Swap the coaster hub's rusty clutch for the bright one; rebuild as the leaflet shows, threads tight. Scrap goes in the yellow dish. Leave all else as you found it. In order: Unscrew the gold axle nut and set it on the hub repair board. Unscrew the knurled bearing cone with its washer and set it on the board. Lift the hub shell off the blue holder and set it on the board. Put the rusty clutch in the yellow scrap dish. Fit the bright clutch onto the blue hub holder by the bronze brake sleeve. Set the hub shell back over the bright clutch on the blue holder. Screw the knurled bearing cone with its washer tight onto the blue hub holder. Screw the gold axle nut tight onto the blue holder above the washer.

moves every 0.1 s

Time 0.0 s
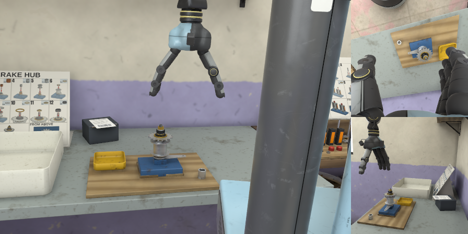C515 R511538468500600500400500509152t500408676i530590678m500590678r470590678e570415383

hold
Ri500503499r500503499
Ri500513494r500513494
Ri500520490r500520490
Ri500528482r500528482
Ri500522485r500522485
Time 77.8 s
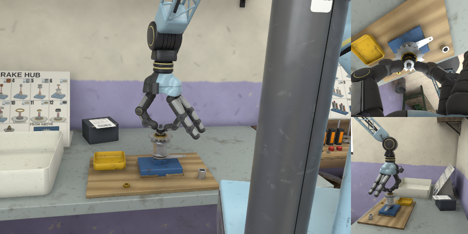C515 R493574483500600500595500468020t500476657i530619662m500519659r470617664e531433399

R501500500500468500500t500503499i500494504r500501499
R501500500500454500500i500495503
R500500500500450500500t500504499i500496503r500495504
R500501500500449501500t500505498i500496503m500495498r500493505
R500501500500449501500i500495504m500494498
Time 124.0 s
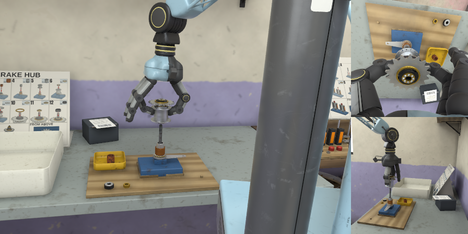C515 R492562483495600499403495475037t500465658i530595676m500526660r470594676e572436417

R501516499
R501516498
R500513499e500507507
R500510500
R501508500
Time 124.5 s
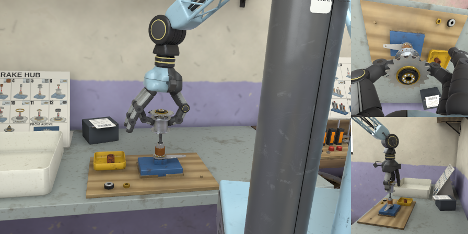C515 R492570482495600499403495475037t500465658i530595676m500526660r470594676e572439421

hold
hold
R500498500
hold
R500500500
R500508500
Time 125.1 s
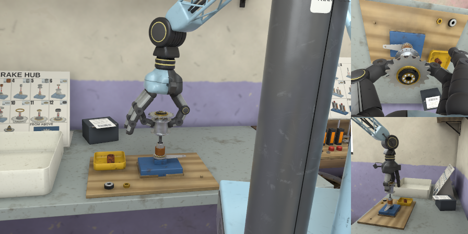C515 R492571482495600499403495475037t500465658i530595676m500526660r470594676e572440421

R500518500500500499500
R500524500
R501524500
R501517500
R500510500
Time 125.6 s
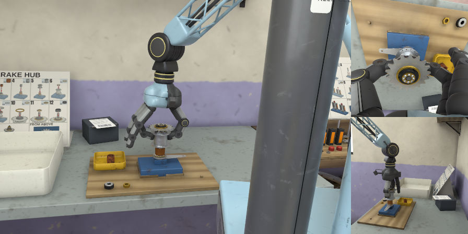C515 R492582483496600499403496475037t500465658i530595676m500526660r470594676e569445426

R500505499
R501505499
R501505500
R500505500
R500502500
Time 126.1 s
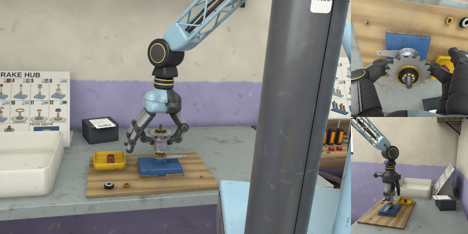C515 R492585483496600499403496475037t500465658i530595676m500526660r470594676e568446427

hold
hold
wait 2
R500502500
R500505500
R500506500
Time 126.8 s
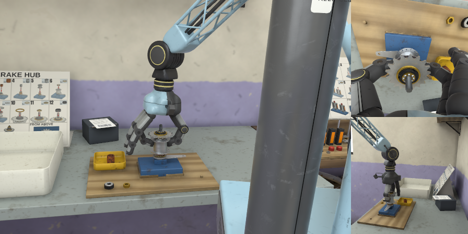C515 R492587483496600499403496475037t500465658i530595676m500526660r470594676e568447428

R500503500
R500501500
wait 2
R501500499t500507497m500490496
Rt500502499m500496499
R500500500500501500500t500500501m500500501
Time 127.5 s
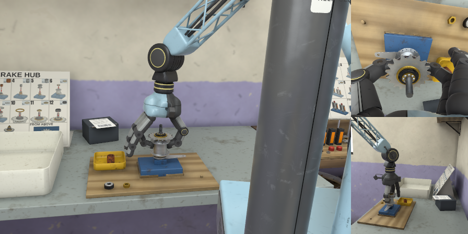C515 R492589483496600499403495475038t500465658i530595676m500526660r470594676e568447428

R500500500t500500501m500501500
R501500500500501500500t500499502
Rt500499502m500501499
R502500500500501500500t500497506m500502499
R502499500t500492510i500510495m500509501r500510495
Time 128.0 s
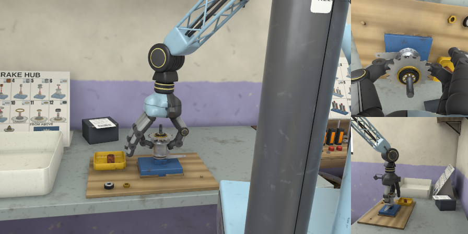C515 R493589483496600499403495477043t500463661i530595676m500529660r470594676e568447428

R502498500500501500500t500489515i500519489m500517512r500517491
R502496500t500487512i500520488m500516516r500517491
R501489500t500488507i500519487m500514515r500516490
R500479501t500488503i500513490m500509508r500515489
R500468501t500488500i500509493m500509503r500512491
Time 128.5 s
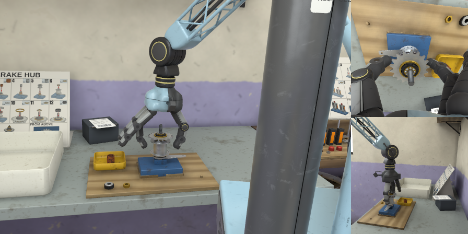C515 R493583483495600499403495478085t500443678i530621660m500551678r470619662e569445426

R501460500t500489499i500505496m500509501r500508493
R501456499
R500456499t500497500r500503497
R500464500t500501500
R500474501
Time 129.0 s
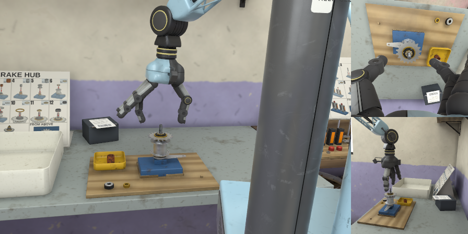C515 R493562483495600499403495478100t500436676i530624657m500559678r470622660e572436417

R499486500t500503500r500504496
R500495500
hold
Rr500503497
R499500499500499500500t500501500m500499500
R493500493500491500500t500505500m500495500r500503497e502502503
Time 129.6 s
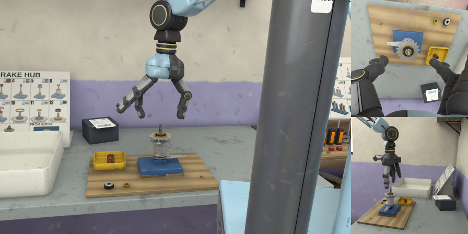C515 R493560483495600499403495476097t500438676i530624657m500558678r470621660e572435416

R484500486501480500500t500508500m500492500e501502504
R473500476502466499500t500511500m500489500e498503505
R465500468502456499500t500509500m500489495e494505506
R461500465502451499500t500507500m500488490
R460500465501450499500t500507496m500489485
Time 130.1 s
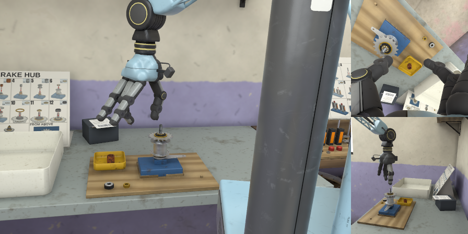C515 R478560468498600500440498420069t500449676i530624657m500541672r470621660e571437419

R459503464501449499500t500509491m500490486
R460509465501451499500t500510486m500490491
R465521469501456499500t500511485m500496496
R472533474500464499500t500510489m500497499
R481544483500476500500t500508494m500498500
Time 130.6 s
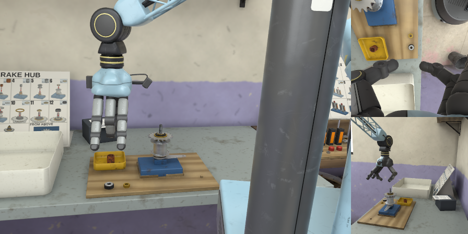C515 R461570452500600500513500401043t500465659i530624657m500531660r470621660e562446427

R490550491500487500500t500502503m500497499e486528522
R497552496t500497507i500496504m500492497r500501499
R499552499t500494503i500501500m500499500r500504496
R500543500t500499497r500504496
R501531499500500501500t500502495
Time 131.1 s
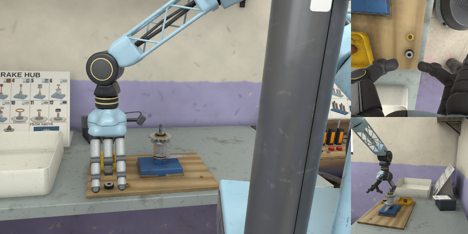C515 R459595450501600500520500402041t500464660i530624658m500528660r470620661e554459436

R501516500t500504497
hold
R500500500t500503500r500503497
hold
R501501500t500502500m500498500r500505495
R501509499t500505500m500495500r500506495
